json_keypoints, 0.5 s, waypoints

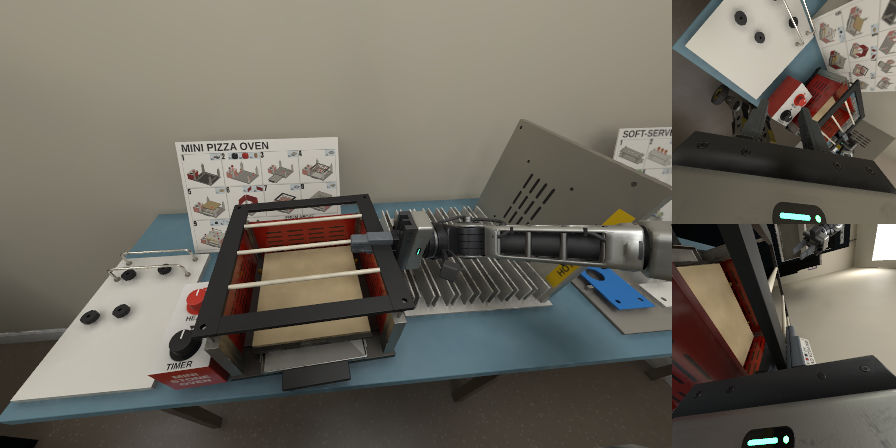R 398 -90 1041, 9 100 0, 0 0 100, 8. L 323 415 1135, 31 -40 -86, 48 -72 50, 43. Base. Head -8 42. Camera 123 -12 1344, 74 -10 -67, -14 -99 0
{"right": {"points": [386.6, -209.4, 1041.1, 398.1, -90.0, 1026.7, 398.0, -89.9, 1054.6]}, "left": {"points": [286.6, 462.8, 1238.3, 338.4, 392.2, 1150.4, 308.5, 437.3, 1118.9]}, "base": [0.0, 0.0, 0.000], "head": [-0.140, 0.733]}

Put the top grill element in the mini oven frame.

{"right": {"points": [382.0, -207.3, 1030.2, 393.5, -87.6, 1023.5, 393.4, -88.2, 1043.5]}, "left": {"points": [286.2, 462.8, 1238.4, 338.0, 392.2, 1150.6, 308.1, 437.3, 1119.1]}, "base": [-0.1, 0.0, 0.000], "head": [-0.138, 0.730]}
